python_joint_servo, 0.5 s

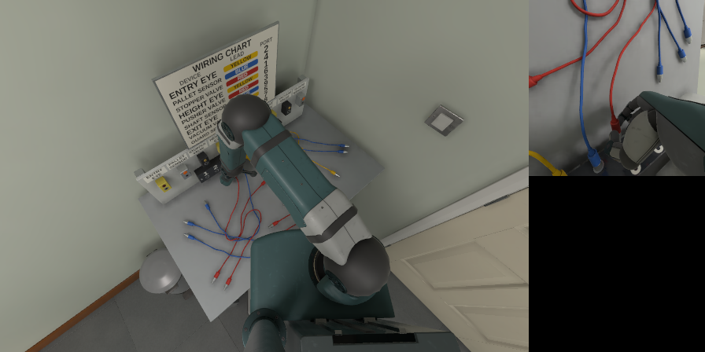R joints -38 66 101 -11 -113, 511 305 49, 77 -10 -63, -47 56 -68, 3, tips 18 33 106, 18 59 108, 7 45 62. Torso joints 859. Camera 5 172 941, 47 -1 -88, -2 -100 0
arm.servo_j([-0.663, 1.144, 1.758, -0.197, -1.968])
arm.gripper.move(0.003)
arm.move_thumb(0.018, 0.033, 0.106)
arm.move_index(0.018, 0.059, 0.108)
arm.move_middle(0.007, 0.045, 0.062)
torso.move(0.859)

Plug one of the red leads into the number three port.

arm.servo_j([-0.665, 1.151, 1.722, -0.152, -2.014])
arm.gripper.move(0.000)
arm.move_thumb(0.018, 0.037, 0.104)
arm.move_index(0.019, 0.055, 0.107)
